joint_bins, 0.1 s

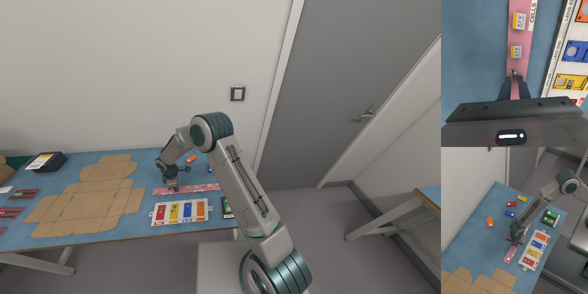R joints -28 48 21 98 -25 39 -40, 455 365 22, 0 0 -100, -98 -21 0, 15. Torso joints 537. Base. Camera 6 146 734, 73 -4 -68, -5 -100 0

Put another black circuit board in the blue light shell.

128 128 128 128 128 128 128 16 128 128 128 128
